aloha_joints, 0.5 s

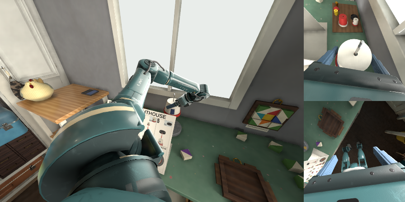R joints 111 28 -72 94 -67 115 -106, 403 -104 442, 0 0 -100, 0 -100 0, 110. L joints 113 57 -133 86 -107 104 138, 428 537 219, -31 68 -67, 91 41 0, 96. Torso joints 432. Base. Head 65 31. Camera 67 82 583, 36 78 -52, 91 -42 0
[1.972, 0.987, -2.327, 1.499, -1.872, 1.817, 2.412, 0.87, 1.945, 0.489, -1.263, 1.637, -1.172, 2.008, -1.852, 1.00, 0.432, 0.000, 0.000, 0.000, 1.141, 0.546]

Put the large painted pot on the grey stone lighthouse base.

[1.695, 0.956, -2.230, 1.413, -1.940, 1.693, 2.498, 0.81, 1.946, 0.489, -1.262, 1.637, -1.172, 2.008, -1.851, 1.00, 0.432, 0.000, 0.000, 0.000, 1.140, 0.546]
